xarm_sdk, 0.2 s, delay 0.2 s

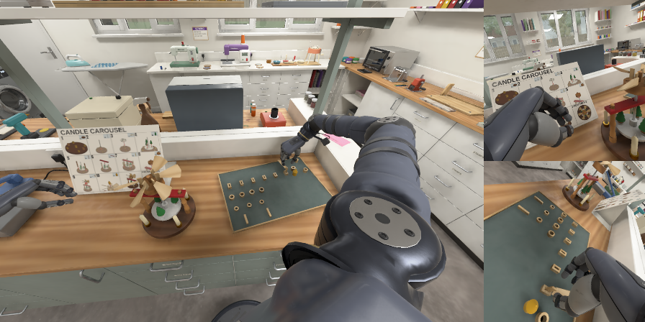R 396 -607 87, -2 -2 -100, 43 90 -3, 16, tips 15 25 124, 15 69 125, 7 43 74, -10 40 66, -21 39 60. L 685 152 212, -9 -62 -78, -69 60 -40, 5, tips 15 -37 125, 21 -57 126, 4 -57 126, -12 -57 122, -28 -60 109. Base. Head -41 43. Camera 113 -56 638, 55 -48 -68, -66 -75 0
right.set_servo_cartesian([396.3, -607.3, 86.7, -178.5, -0.3, 154.5])
right.set_gripper_position(146)
right.move_thumb(14.7, 24.5, 124.1)
right.move_index(15.0, 68.6, 125.3)
right.move_middle(6.6, 43.4, 74.0)
right.move_ring(-9.6, 40.0, 65.9)
right.move_little(-21.4, 38.7, 59.6)
left.set_servo_cartesian([685.0, 151.7, 211.6, -152.6, -28.9, -145.4])
left.set_gripper_position(42)
left.move_thumb(15.0, -37.0, 124.5)
left.move_index(21.0, -56.7, 125.5)
left.move_middle(4.1, -57.0, 125.6)
left.move_ring(-12.5, -57.5, 121.9)
left.move_little(-27.8, -59.8, 109.3)
base.move(0.0, 0.0, 0.0)
head.move(-41.4, 43.0)

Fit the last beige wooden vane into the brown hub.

right.set_servo_cartesian([395.6, -610.0, 79.2, -177.9, 0.0, 155.4])
right.set_gripper_position(143)
right.move_thumb(14.8, 24.4, 124.1)
right.move_index(14.8, 68.8, 125.3)
right.move_middle(6.5, 43.3, 74.1)
right.move_ring(-9.7, 40.0, 65.9)
right.move_little(-21.2, 38.7, 59.7)
left.set_servo_cartesian([684.8, 152.5, 211.6, -152.6, -29.0, -145.4])
left.set_gripper_position(46)
left.move_thumb(14.7, -36.3, 125.1)
left.move_index(21.0, -56.8, 125.6)
left.move_middle(4.1, -57.1, 125.6)
left.move_ring(-12.5, -57.4, 121.9)
left.move_little(-27.8, -59.0, 109.3)
head.move(-41.3, 43.0)
